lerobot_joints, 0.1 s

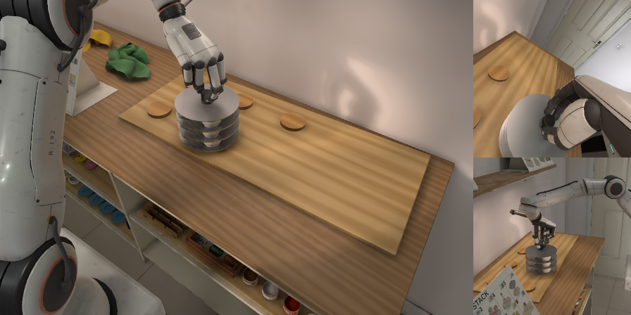R joints -25 37 69 -70 120 90, 644 137 1018, 1 0 -100, -23 -97 0, 22, tips 20 44 176, 34 87 178, 8 87 178, -14 60 80, -31 60 72. Torso joints 505. Base. Camera 55 -348 1514, 60 39 -70, 55 -83 1
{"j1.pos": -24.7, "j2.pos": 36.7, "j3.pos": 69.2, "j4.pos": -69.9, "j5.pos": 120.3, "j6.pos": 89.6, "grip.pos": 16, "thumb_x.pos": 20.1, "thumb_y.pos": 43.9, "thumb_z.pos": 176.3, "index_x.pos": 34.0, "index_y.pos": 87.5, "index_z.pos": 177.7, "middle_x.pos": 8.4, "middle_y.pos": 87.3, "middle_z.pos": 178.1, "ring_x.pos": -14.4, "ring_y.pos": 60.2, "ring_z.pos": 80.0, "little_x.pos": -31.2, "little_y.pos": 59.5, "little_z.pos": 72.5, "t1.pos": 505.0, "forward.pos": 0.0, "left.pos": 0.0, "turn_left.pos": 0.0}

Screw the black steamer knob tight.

{"j1.pos": -22.9, "j2.pos": 42.9, "j3.pos": 59.1, "j4.pos": -74.2, "j5.pos": 135.7, "j6.pos": 89.5, "grip.pos": 6, "thumb_x.pos": 22.0, "thumb_y.pos": 58.5, "thumb_z.pos": 172.4, "index_x.pos": 32.3, "index_y.pos": 80.7, "index_z.pos": 176.0, "middle_x.pos": 8.2, "middle_y.pos": 80.4, "middle_z.pos": 175.5, "ring_x.pos": -14.7, "ring_y.pos": 60.6, "ring_z.pos": 79.9, "little_x.pos": -30.7, "little_y.pos": 59.5, "little_z.pos": 72.3, "t1.pos": 505.3, "forward.pos": 0.0, "left.pos": 0.1, "turn_left.pos": 0.0}
